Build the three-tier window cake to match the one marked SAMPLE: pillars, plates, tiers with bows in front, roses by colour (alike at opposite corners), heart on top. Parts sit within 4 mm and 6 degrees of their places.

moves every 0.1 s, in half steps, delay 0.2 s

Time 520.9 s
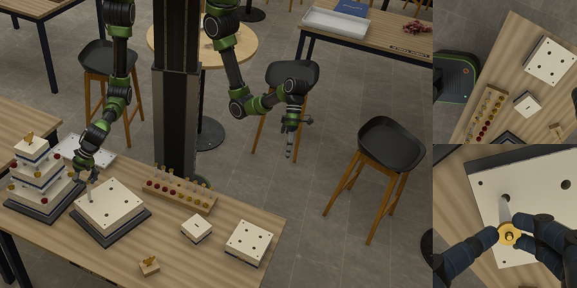C541 R384835558500600500576500565013t500486643i512515646m488517646e405786656 L591774572500600500495500400126t500575645i512426647m488426647e549777635

Ri500489496
hold
R498502501501500497500t500513494m500486494
R496506500506500493500
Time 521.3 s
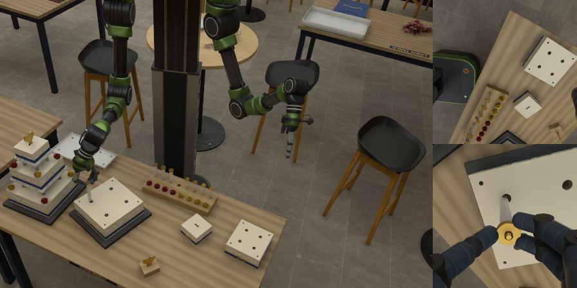C541 R384835558500600500576500565014t500485644i512516646m488517646e405786656 L591774572500600500495500400126t500575645i512426647m488426647e549777635

R495510498507500492500i500490497m500486495
R496512500
R497514499t500514494i500489496
R498516501501500497500m500485494
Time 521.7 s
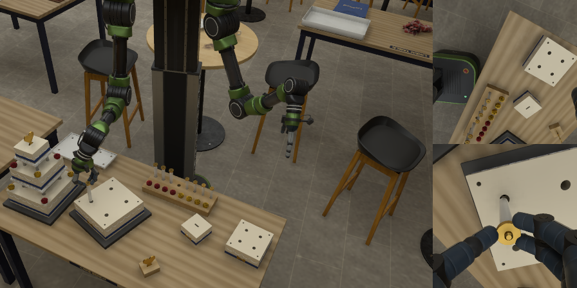C541 R383836558503600503576496565014t500485643i512516646m488517646e405785654 L591774572500600500495500400126t500575645i512426647m488426647e549777635

R499516503
R499516503t500514494
R499512503t500515494i500488496m500484494
Rt500517493i500486495m500482493
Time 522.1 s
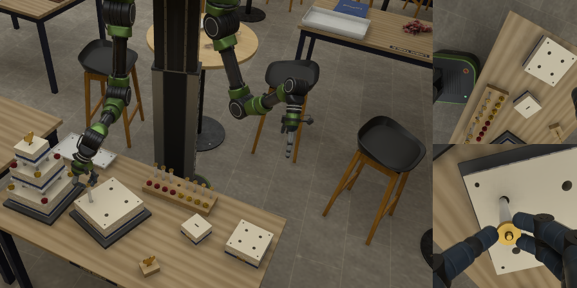C541 R383839557504600503575495565013t500486643i512516646m488517646e405785653 L591774572500600500495500400126t500575645i512426647m488426647e549777635

Rt500519491i500484494m500480492
hold
hold
R498502505
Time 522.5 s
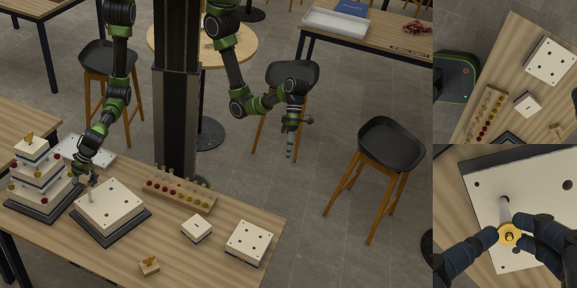C541 R383839557504600503575495565013t500486643i512516646m488517646e404785653 L591774572500600500495500400126t500575645i512426647m488426647e549777635

R498494505
R498488505
R499482503
R499482503
